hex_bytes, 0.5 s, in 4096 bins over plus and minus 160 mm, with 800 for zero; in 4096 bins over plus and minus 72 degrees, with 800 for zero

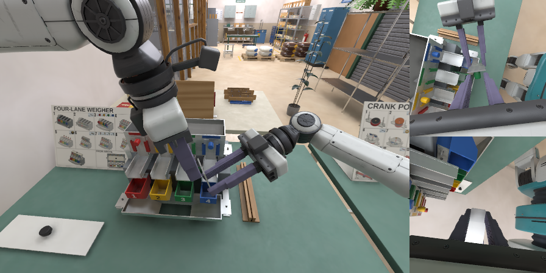R 14 320 238, -86 42 -29, 32 0 -95, 36. L -28 249 224, 24 97 8, 31 0 -95, 31. Base. Head 11 37. Camera 1375, 0 60 80, 100 0 0

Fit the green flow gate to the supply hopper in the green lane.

800800800800800800C398047FF8D1800800800C29800800800800800
